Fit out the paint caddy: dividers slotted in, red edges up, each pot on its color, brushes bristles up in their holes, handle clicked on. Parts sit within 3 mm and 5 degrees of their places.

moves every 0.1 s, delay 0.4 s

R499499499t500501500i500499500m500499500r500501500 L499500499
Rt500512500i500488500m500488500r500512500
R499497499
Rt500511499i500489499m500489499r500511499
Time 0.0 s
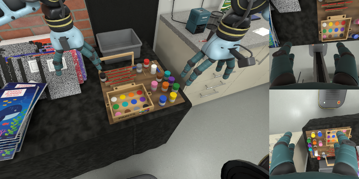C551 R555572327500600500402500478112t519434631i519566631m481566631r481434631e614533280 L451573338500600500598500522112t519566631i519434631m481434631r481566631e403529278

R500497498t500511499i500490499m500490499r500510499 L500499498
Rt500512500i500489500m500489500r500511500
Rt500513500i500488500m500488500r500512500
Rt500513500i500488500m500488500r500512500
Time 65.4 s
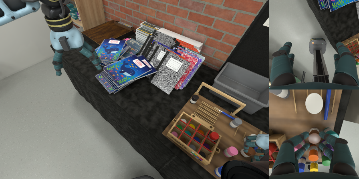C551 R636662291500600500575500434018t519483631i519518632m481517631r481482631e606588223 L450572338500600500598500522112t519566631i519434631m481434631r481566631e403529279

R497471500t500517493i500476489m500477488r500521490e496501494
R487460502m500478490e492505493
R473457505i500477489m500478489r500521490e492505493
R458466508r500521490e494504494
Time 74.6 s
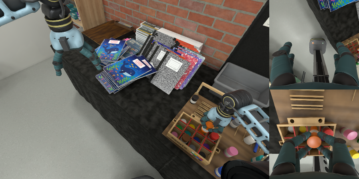C551 R590650317501600500575499434015t519485630i519516630m481512630r481488630e607595243 L450573338500600500598500522112t519566631i519434631m481434631r481566631e403529279

R499525498
R499517499
R499510499
R500504499
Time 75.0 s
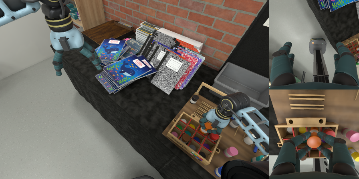C551 R590656317501600501575500434015t519485630i519516630m481512630r481488630e606596242 L450573338500600500598500522112t519566631i519434631m481434631r481566631e403529278

hold
hold
hold
R499500499t499511496i501482492m501486494r501514494
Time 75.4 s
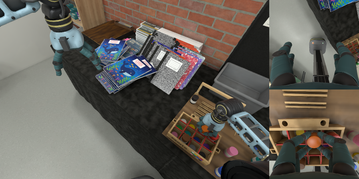C551 R590662317501600502575500434015t519485630i519516630m481512630r481488630e605597242 L450573338500600500598500522112t519566631i519434631m481434631r481566631e403529278

Rt500504499i500494498m500495498r500505498
Rt500499500i500501500m500501500r500499500
Rt500497500i500503500m500503500r500497500
Rt500495500i500505500m500505500r500495500
Rt499493500i500506500m500508500r500491500
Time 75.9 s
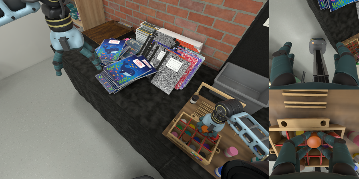C551 R590662317501600502575500434016t519485630i519516630m481513630r481488630e605597242 L450573338500600500598500522112t519566631i519434631m481434631r481566631e403529279

Rt499493501i500506501m500508501r500489501
Rt499497501i500502501m500505501r500492501
R499497499r500497501
R499485498e501499499
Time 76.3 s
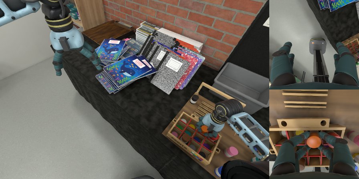C551 R590663317501600502575500434026t519479630i519521631m481518630r481483630e605597242 L450573338500600500598500522112t519566631i519434631m481434631r481566631e403529279

R503473498e503496498
R519472495r500501500e506492494
R536479492e508489490
R549489490e507489488
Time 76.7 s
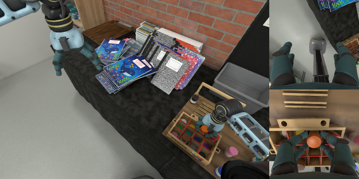C551 R590661317501600502575500434031t519476631i519524631m481523631r481476631e606597241 L450573338500600500598500522112t519566631i519434631m481434631r481566631e403529278

R555495489499500500500e506490490
R557498489
R558499489499500500500
R557499489
